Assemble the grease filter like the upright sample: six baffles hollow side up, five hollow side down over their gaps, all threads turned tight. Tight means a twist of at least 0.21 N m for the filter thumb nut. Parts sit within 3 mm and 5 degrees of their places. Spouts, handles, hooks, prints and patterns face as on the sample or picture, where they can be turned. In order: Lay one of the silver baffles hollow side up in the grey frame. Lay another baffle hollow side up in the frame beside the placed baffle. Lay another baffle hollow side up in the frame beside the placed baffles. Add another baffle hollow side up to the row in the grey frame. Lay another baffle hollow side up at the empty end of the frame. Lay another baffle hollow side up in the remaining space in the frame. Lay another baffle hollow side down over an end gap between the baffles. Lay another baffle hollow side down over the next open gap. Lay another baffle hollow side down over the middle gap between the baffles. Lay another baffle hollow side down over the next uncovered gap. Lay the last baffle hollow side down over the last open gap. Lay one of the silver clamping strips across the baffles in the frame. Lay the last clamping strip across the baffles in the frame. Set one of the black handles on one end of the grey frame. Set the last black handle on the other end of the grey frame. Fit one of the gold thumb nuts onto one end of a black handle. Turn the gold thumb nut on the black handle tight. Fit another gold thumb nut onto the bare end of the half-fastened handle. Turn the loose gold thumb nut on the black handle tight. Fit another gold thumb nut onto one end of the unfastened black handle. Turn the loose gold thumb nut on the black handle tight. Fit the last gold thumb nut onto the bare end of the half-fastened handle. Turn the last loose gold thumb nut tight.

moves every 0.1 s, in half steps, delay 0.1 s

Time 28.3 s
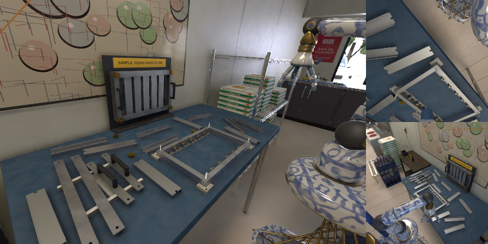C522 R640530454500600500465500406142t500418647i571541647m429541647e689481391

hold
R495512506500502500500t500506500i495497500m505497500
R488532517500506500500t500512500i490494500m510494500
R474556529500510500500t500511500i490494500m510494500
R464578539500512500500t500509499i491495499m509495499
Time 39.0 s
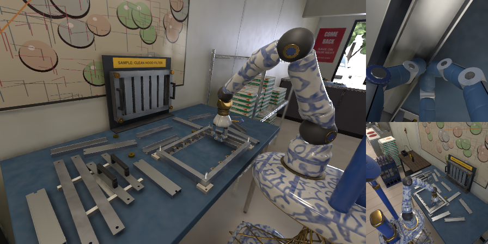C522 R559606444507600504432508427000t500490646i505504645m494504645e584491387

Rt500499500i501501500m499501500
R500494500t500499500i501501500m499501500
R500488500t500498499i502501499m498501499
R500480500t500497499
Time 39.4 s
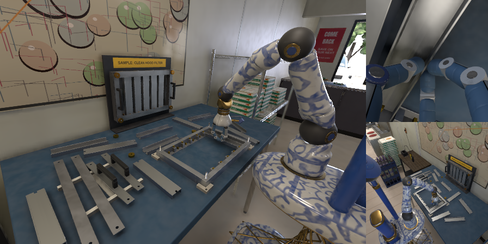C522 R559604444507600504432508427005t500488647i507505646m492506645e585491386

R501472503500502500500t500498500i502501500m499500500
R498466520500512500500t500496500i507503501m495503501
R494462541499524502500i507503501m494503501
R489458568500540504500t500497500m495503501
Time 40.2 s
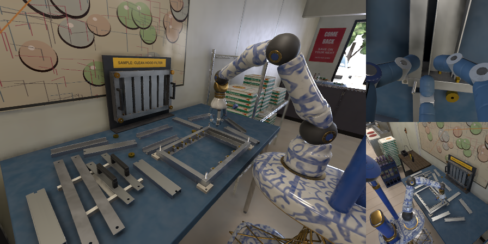C522 R554589471504600500404504473019t500482646i515509646m485509646e577497398

R482498627503576507500i501500500e454566589
R480502626503576507500e467570594
R481504629504576509500e479574602
R480510626504574509500e491576604
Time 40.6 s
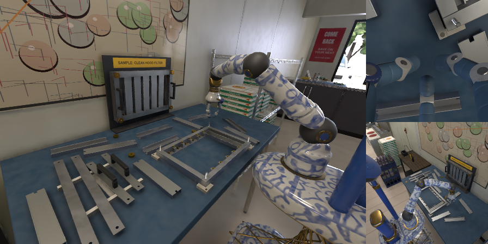C522 R551589498500600501404500529020t500482646i516509646m485509647e569513419

R481518624505574508500e503582607
R483534614505568508500
R485544603505562508500
R487542576506548506500
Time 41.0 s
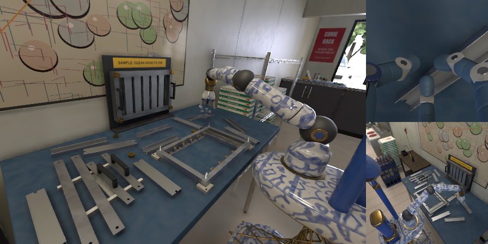C522 R547595522498600503430496571020t500482646i516509646m485509647e572531442

R491534550505530503500
R493518524504514505500
R497506510
R497498501502500501500
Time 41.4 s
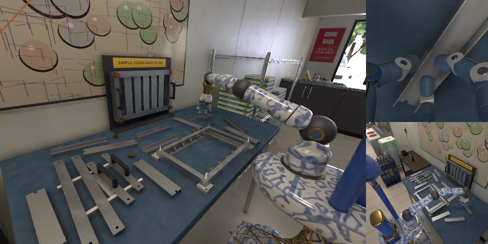C522 R546599529496600506441493581020t500482646i516509646m485509647e575538448

hold
hold
R502514504
R506528506501502503500
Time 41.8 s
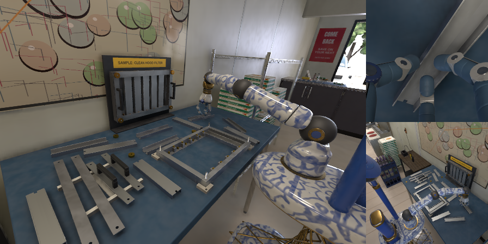C522 R546600529497600506441493580020t500482646i516509646m485509647e576539449

R505532508
R501524503t500502501i498499501m503498500
R500516500t500504501i496498501m505497500
Rt500505500i496498500
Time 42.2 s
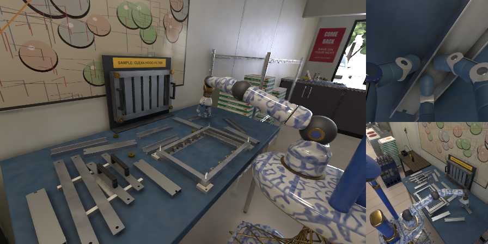C522 R547606530496600506442492581014t500485647i514508647m487507647e575540449

R500502500t500506500i495497500m505497500
Rt500506500i495497500m505497500
Rt500505500i495497500m505497500
Rt500500499i494497499m501499499
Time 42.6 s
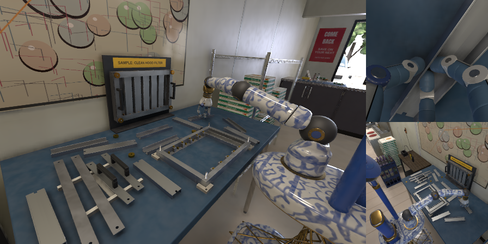C522 R547606530496600506442492581005t500490648i509506648m491505648e575540449

Rt500501499m502498499
Rt500509495i492494494m509494494
Rt500516493i485490489m517490489
R500496500t500520489i480488484m522487484
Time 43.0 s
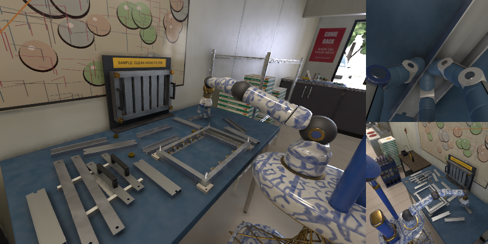C522 R547606530496600506442492581000t500490647i506504646m494504646e575540449

R500484500
R500472500
R500468500
R500468500
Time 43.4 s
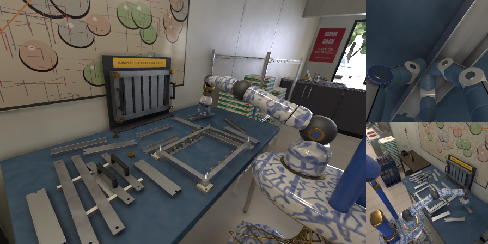C522 R547602530496600506442492581000t500492646i505505646m495505646e576539449

R502480501
hold
hold
hold
R500482481500508500500
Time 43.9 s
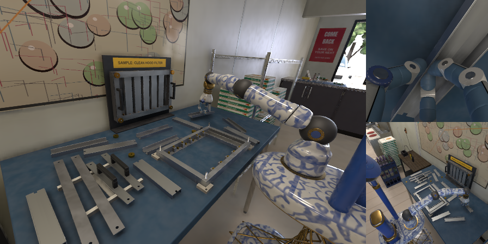C522 R547599530496600506442492581000t500492646i505505646m495505646e577538449

R501466459500518500500e466460447
R500450430500528500500
R502446410500536500500
R504452393500542500500
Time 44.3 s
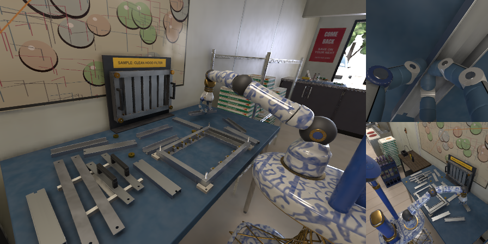C522 R547592520496600507455492589000t500492646i505505646m495505646e569526433

R505464384500546500500
R503478378500550500500e475452375
R504488377500552500500e479466375
R504496377500550500500e489474379
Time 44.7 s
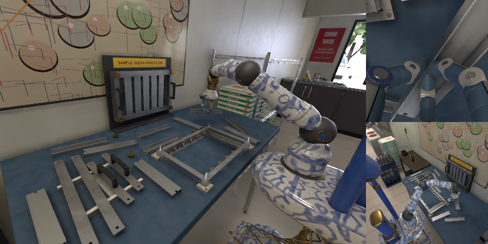C522 R547586495497600508488491599000t500492646i505505646m495505646e563514406

R504498377499550502500e497482381
R504498377497550501500
R504500377498552499500
R503508378500552500500
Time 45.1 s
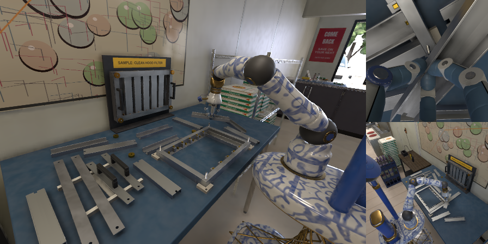C522 R548586469498600508525492597000t500492646i505505646m495505646e565511381

R503518378500550500500e515518383
R503530387500546500500e513532393
R502538399499542502500e514536406
R502536422499532502500e513530431
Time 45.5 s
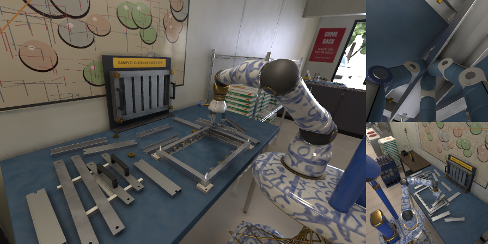C522 R549591444501600509557492582000t500492646i505505646m495505646e568516357

R502528450500520500500
R501516475498510499500
hold
hold
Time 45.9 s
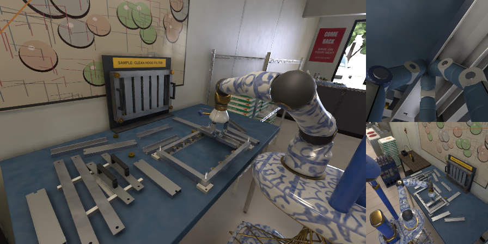C522 R549596434501600509567493574000t500492646i505505646m495505646e569519351

hold
R501504498
R504510498
R503510499
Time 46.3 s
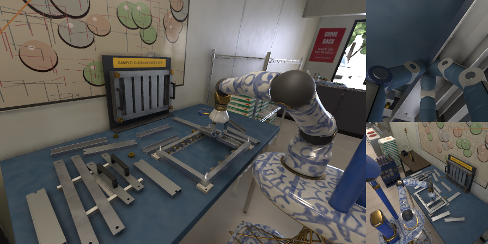C522 R549597434502600508567493574000t500492646i505505646m495505646e569519351

R501508498
R501508498
R504506498
R504508498501502498500
